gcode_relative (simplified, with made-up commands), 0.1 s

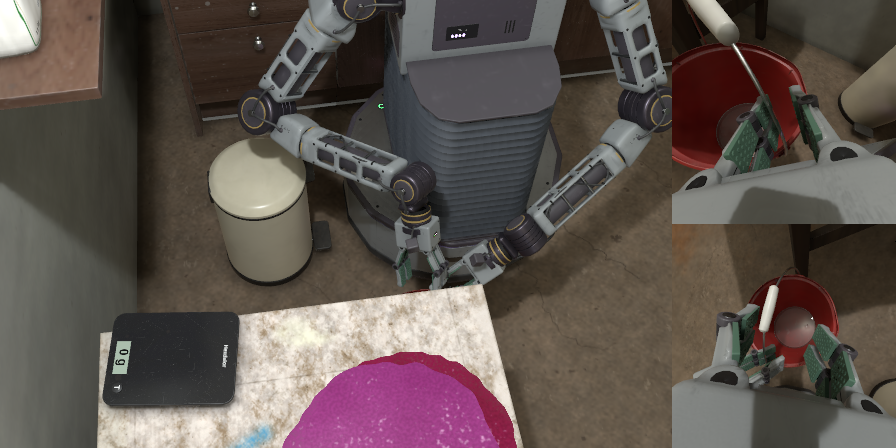R 492 -182 466, 49 3 -87, -49 -82 -31, 70. L 455 -118 334, 17 -80 -57, -77 -47 44, 26. Camera 1363 -426 2075, -54 4 -84, 13 99 -3

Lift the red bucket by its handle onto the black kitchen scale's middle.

T1 G91 G1 X4.1 Y2.5 Z-3.2
